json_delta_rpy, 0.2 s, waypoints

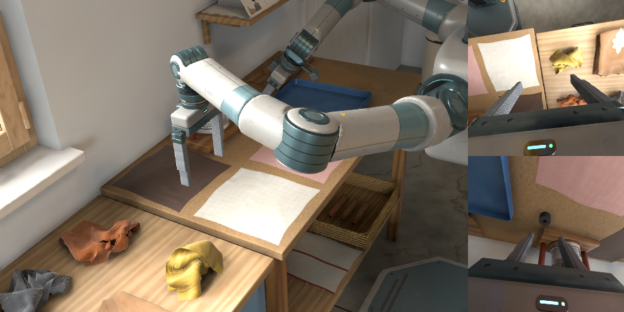R 700 -32 92, 57 8 -81, -14 99 0, 65. L 529 533 227, 0 0 -100, 0 100 0, 128. Base. Camera -192 1446 990, 48 -69 -54, -85 -53 -7

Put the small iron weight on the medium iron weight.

{"right": {"position": {"x": 6.4, "y": -8.4, "z": -50.7}, "rotation": {"roll": -0.1, "pitch": 0.1, "yaw": -0.1}}, "left": {"position": {"x": 0.2, "y": 0.2, "z": -0.2}, "rotation": {"roll": 0.1, "pitch": 0.0, "yaw": 0.0}}, "base": {"forward": 0.0, "left": 0.1, "turn_left": 0.0}}
